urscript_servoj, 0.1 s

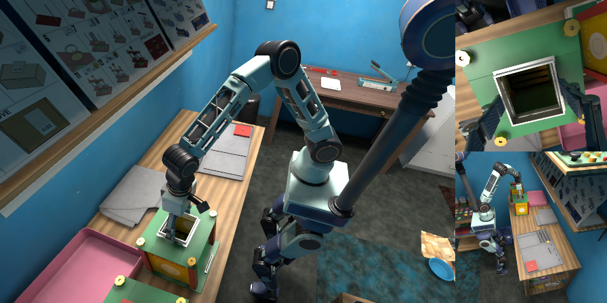R joints -15 34 36 99 -27 50 65, 421 351 244, 7 5 -100, 4 100 5, 93. Torso joints 425. Base. Camera 210 686 928, 16 -71 -68, -96 -28 7
servoj([-0.2695, 0.5963, 0.6255, 1.7345, -0.4657, 0.8682, 1.1292])
rq_move(83)
set_torso([0.425])
set_base([0.000, 0.000, 0.0000])

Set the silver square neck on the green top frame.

servoj([-0.2830, 0.6173, 0.6203, 1.7050, -0.4645, 0.9079, 1.1264])
rq_move(101)
